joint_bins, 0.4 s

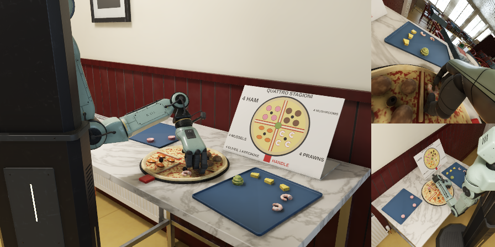R joints 60 4 102 -39 -107 86, 178 -419 871, 0 0 -100, -92 -39 0, 18, tips 23 31 129, 23 82 131, 8 54 76, -13 51 67. Torso joints 730. Base. Camera -917 -423 1390, 96 4 -29, 3 -100 -1

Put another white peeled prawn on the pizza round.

128 128 128 128 128 128 56 128 123 129 127 133 128 128 127 132 128 127 131 128 128 128 128
